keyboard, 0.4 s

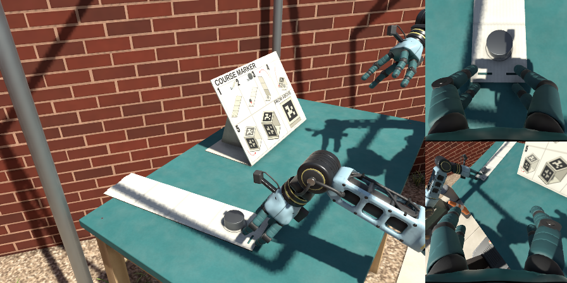R 473 313 912, -68 64 -37, -19 33 92, 112, tips 19 -66 131, 19 66 131, -19 66 131, -19 -66 131. L 83 545 588, -46 84 27, 51 0 86, 58, tips 19 37 131, 19 -38 131, -19 -37 131, -19 37 131. Base. Camera 578, -2 47 88, 100 5 0

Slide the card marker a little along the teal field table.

L> a7 f6 w4 x1
